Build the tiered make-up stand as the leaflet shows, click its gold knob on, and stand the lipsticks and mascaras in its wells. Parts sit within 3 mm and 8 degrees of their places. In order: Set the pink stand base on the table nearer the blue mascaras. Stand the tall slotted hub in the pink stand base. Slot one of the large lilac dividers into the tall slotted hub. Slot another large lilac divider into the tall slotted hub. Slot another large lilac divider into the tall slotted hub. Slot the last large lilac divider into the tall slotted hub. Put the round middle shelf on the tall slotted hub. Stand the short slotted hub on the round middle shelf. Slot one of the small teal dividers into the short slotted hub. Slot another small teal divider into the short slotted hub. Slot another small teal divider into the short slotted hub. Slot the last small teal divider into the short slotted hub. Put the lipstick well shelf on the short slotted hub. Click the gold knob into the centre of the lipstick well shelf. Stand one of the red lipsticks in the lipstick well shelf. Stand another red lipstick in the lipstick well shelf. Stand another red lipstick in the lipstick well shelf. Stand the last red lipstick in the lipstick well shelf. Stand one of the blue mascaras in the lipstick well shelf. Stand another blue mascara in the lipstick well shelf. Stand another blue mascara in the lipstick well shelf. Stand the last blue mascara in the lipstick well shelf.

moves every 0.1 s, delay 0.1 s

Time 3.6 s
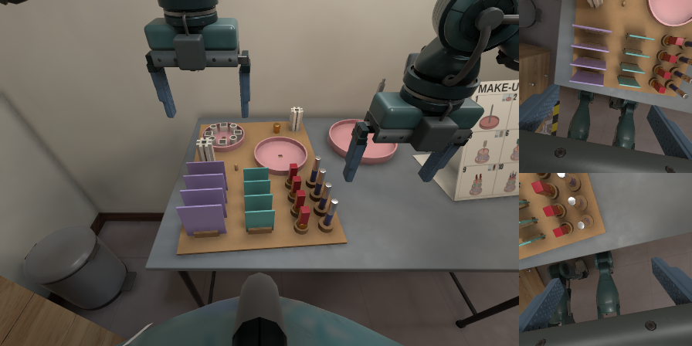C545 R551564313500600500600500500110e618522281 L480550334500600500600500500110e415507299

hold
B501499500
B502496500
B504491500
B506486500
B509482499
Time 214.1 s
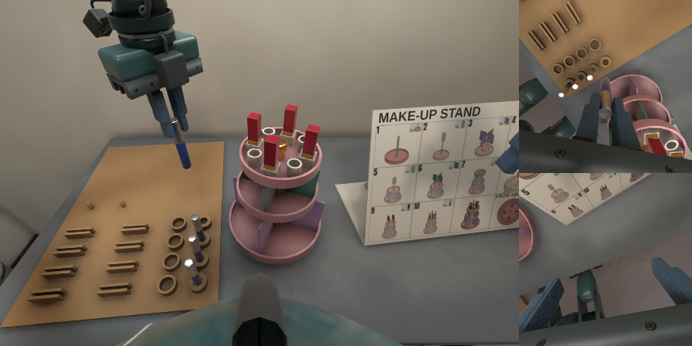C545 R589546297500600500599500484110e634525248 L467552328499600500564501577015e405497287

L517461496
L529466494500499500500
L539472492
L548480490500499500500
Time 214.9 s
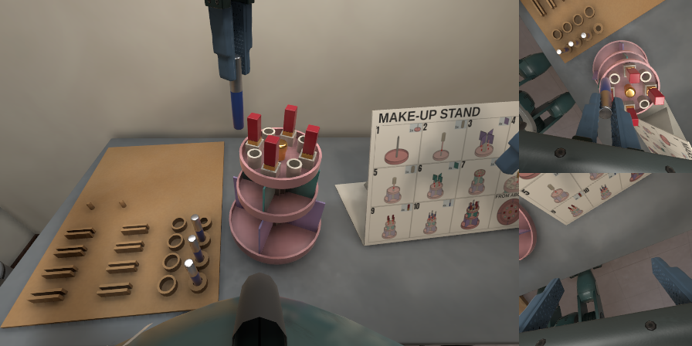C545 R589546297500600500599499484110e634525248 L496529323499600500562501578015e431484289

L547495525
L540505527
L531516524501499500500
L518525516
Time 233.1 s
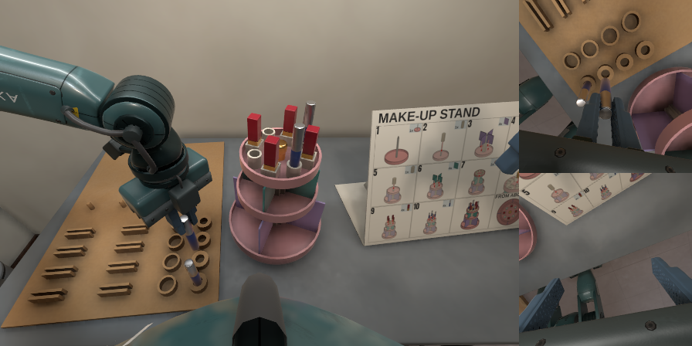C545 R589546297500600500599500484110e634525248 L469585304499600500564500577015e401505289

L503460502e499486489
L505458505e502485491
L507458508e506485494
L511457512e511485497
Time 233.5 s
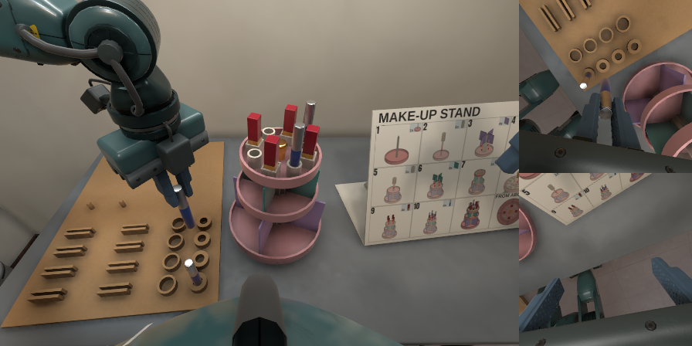C545 R589546297500600500599500484110e634525248 L471567306499600500564501577015e401498284

L515458515e516485500
L519459519500499500500e522486504
L522460523e527487507
L525462527500499500500e532488509
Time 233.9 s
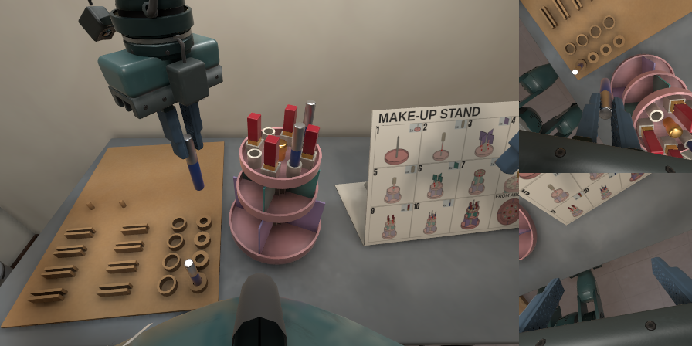C545 R589546297500600500599500484110e634525248 L477549313499600500563501577015e407492284

L528463529500499500500e537489510
L530464531500498500500e541491511
L530464532e544493510
L530466532501499499500
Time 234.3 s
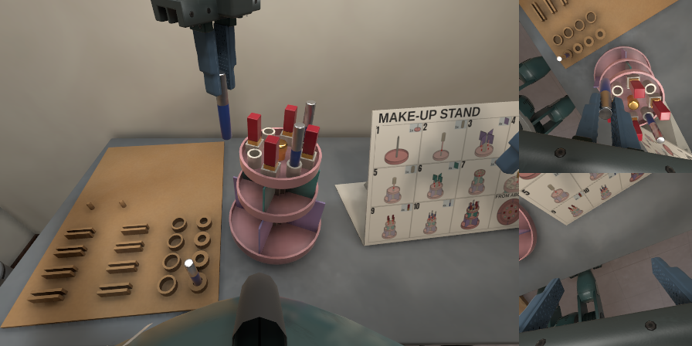C545 R589546297500600500599499484110e634525248 L488535324499600499562501578015e423487289

L529471531501498499500
L527485529
L524501527
L517517519
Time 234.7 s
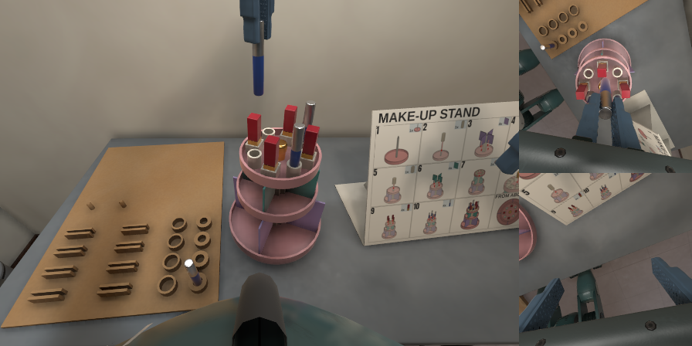C545 R589546297500600500599499484110e634525248 L501523338500600499560501580015e443487293

L509527511501499500500
L503530504
L500529502
L500524501
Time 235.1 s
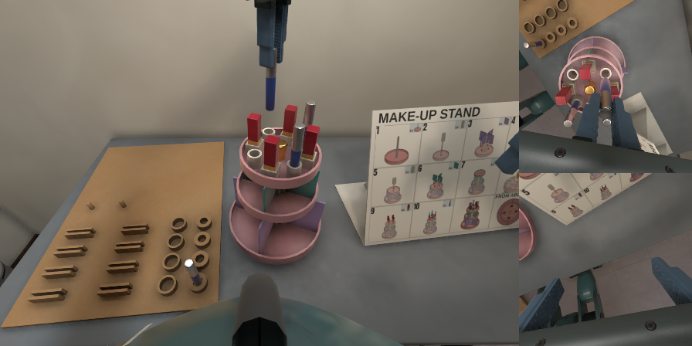C545 R589546297500600500599500484110e634525248 L505534342499600500560500580015e448492297

L500519500
L500510500
hold
L500500500
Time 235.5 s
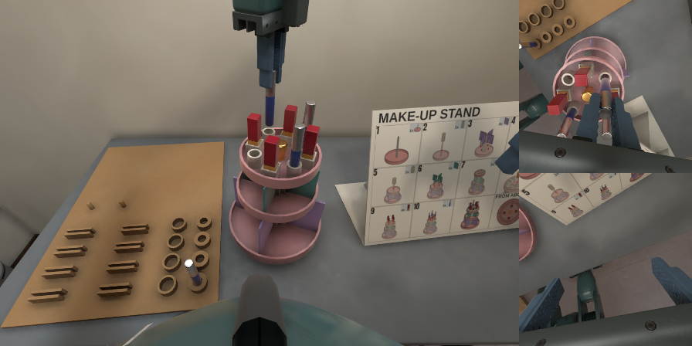C545 R589546297500600500599500484110e634525248 L505541342500600500560500580015e445495298

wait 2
L500504500e500498498
L500507500
L500508500
L500507500
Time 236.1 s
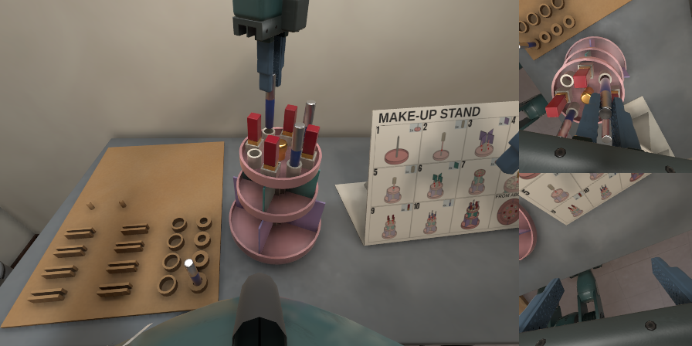C545 R589546297500600500599500484110e634525248 L505542343500600500560500580015e445494298

L500506500
L500505500
L500507500
L499508500
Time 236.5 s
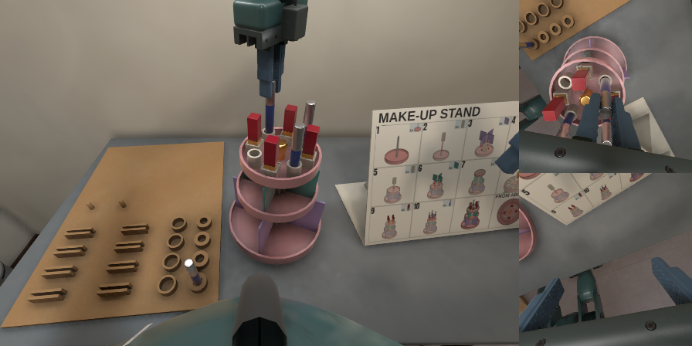C545 R589546297500600500599500484110e634525248 L505545343500600500560500580015e444495299

L499511500
L500512500
L501511500
L500507500
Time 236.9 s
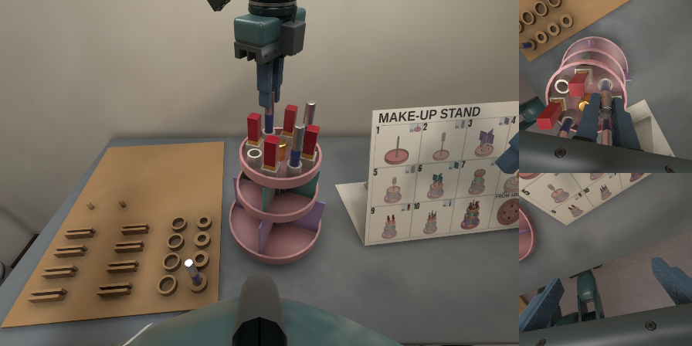C545 R589546297500600500599500484110e634525248 L505550342500600500560500580015e443497300

hold
L500501500
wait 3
L500500500500500500517
hold
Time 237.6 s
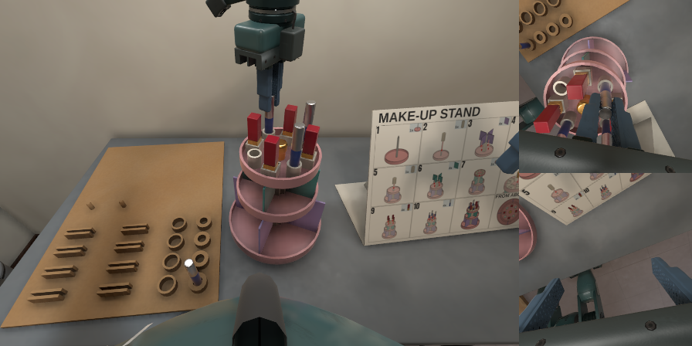C545 R589546297500600500599500484110e634525248 L505551343500600500560500580015e443497300

hold
hold
hold
hold
L500495500
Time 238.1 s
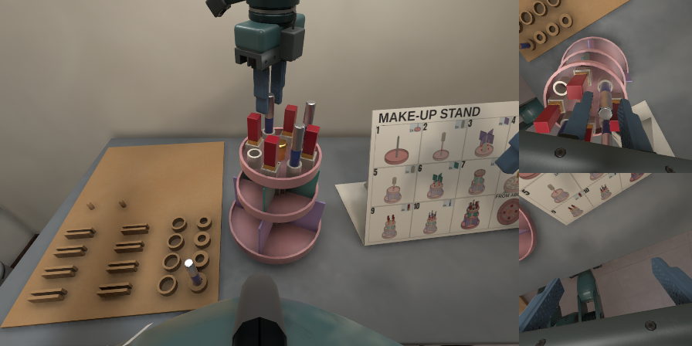C545 R589546297500600500599500484110e634525248 L505551343500600500560500580032e443497300

L500486500
L499475498
L497467495
L492472488
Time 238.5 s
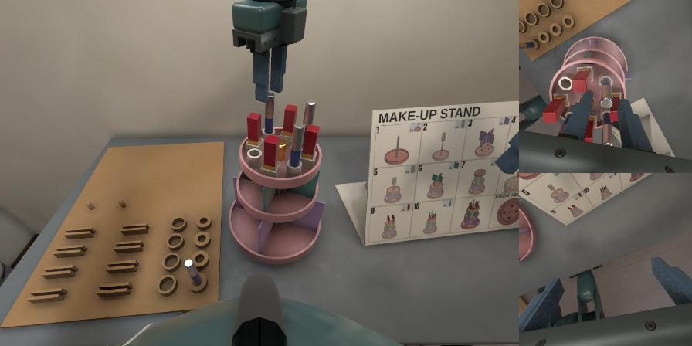C545 R589546297500600500599500484110e634525248 L505544342500600500560500580032e444496299

L485489479500501500500
L479508471e467490490
L477521467500501500500
L476529465
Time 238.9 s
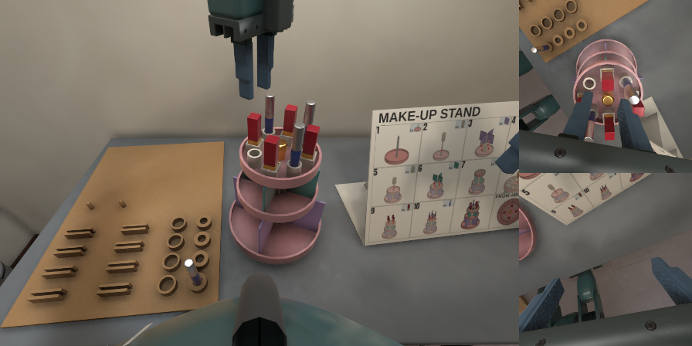C545 R589546297500600500599500484110e634525248 L498541332500600500560500580032e435491295

L475531465499501501500
L475531465499502500500
L475531465e468503489
L475531464500501500500
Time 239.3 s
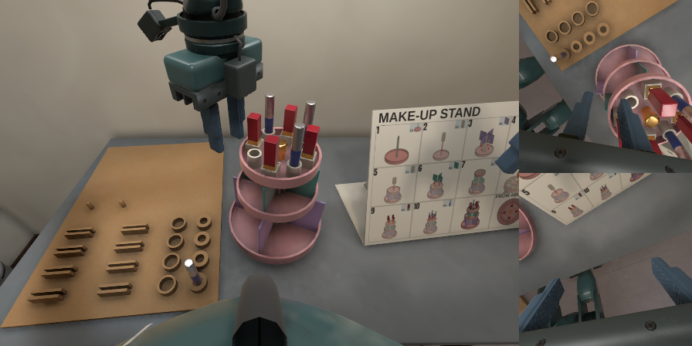C545 R589546297500600500599500484110e634525248 L487555317500600500562500578032e419492291

L475530464499501501500
L476532465499501501500
L477533468499501500500
L480534472
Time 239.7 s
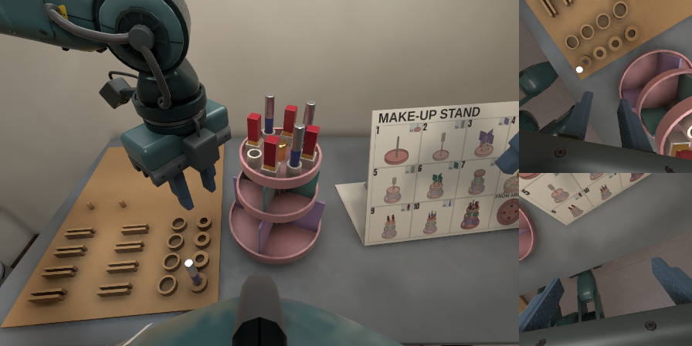C545 R589546297500600500599500484110e634525248 L477568302499600500563500578032e408494287

L484536477500501500500e489509499
L488538484e497509504
L493538490
L496532494
